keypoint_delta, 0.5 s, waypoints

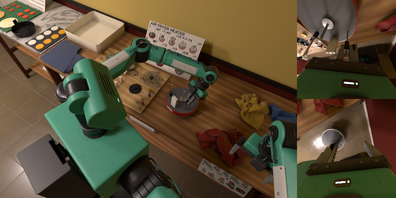R 325 602 178, 0 100 0, 67 0 -74, 110. L 235 880 614, -39 90 -17, 39 -1 -92, 15. Base. Camera 1887, 1 81 58, 100 -1 0

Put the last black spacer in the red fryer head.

R500500500500500500500500500 L499559499496500516507500489 B500500500
